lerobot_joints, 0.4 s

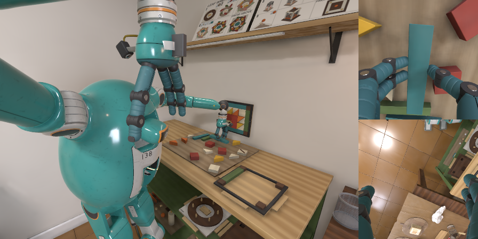R joints 122 84 -71 112 127 -108 -29, 327 -250 451, 0 0 -100, 0 100 0, 126, tips 0 -75 146, 12 74 147, -12 74 147. L joints -3 77 8 84 -102 86 -127, 305 632 66, 0 0 -100, -47 -88 0, 25, tips 0 21 145, 12 -21 147, -12 -22 146. Torso joints 483. Base. Camera 472 -506 534, -38 88 -28, 92 39 0
{"right_j1.pos": 122.1, "right_j2.pos": 84.3, "right_j3.pos": -71.5, "right_j4.pos": 111.7, "right_j5.pos": 127.4, "right_j6.pos": -108.3, "right_j7.pos": -28.7, "right_grip.pos": 100, "right_thumb_x.pos": 0.0, "right_thumb_y.pos": -74.9, "right_thumb_z.pos": 145.6, "right_index_x.pos": 11.5, "right_index_y.pos": 73.6, "right_index_z.pos": 146.7, "right_middle_x.pos": -11.5, "right_middle_y.pos": 73.6, "right_middle_z.pos": 146.7, "left_j1.pos": -2.7, "left_j2.pos": 77.1, "left_j3.pos": 8.4, "left_j4.pos": 83.9, "left_j5.pos": -102.4, "left_j6.pos": 86.3, "left_j7.pos": -126.9, "left_grip.pos": 20, "left_thumb_x.pos": 0.0, "left_thumb_y.pos": 20.8, "left_thumb_z.pos": 145.0, "left_index_x.pos": 11.5, "left_index_y.pos": -20.8, "left_index_z.pos": 146.7, "left_middle_x.pos": -11.5, "left_middle_y.pos": -21.5, "left_middle_z.pos": 146.1, "t1.pos": 482.6, "forward.pos": 0.0, "left.pos": 0.0, "turn_left.pos": 0.0}

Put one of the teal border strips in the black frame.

{"right_j1.pos": 122.1, "right_j2.pos": 84.4, "right_j3.pos": -71.5, "right_j4.pos": 111.7, "right_j5.pos": 127.4, "right_j6.pos": -108.3, "right_j7.pos": -28.7, "right_grip.pos": 100, "right_thumb_x.pos": 0.0, "right_thumb_y.pos": -74.9, "right_thumb_z.pos": 145.6, "right_index_x.pos": 11.5, "right_index_y.pos": 73.6, "right_index_z.pos": 146.8, "right_middle_x.pos": -11.5, "right_middle_y.pos": 73.6, "right_middle_z.pos": 146.8, "left_j1.pos": -3.1, "left_j2.pos": 77.9, "left_j3.pos": 9.1, "left_j4.pos": 84.2, "left_j5.pos": -101.5, "left_j6.pos": 86.9, "left_j7.pos": -126.7, "left_grip.pos": 8, "left_thumb_x.pos": 0.0, "left_thumb_y.pos": 12.0, "left_thumb_z.pos": 141.8, "left_index_x.pos": 11.5, "left_index_y.pos": -12.2, "left_index_z.pos": 144.5, "left_middle_x.pos": -11.5, "left_middle_y.pos": -15.3, "left_middle_z.pos": 143.8, "t1.pos": 482.6, "forward.pos": 0.0, "left.pos": -0.1, "turn_left.pos": 0.0}
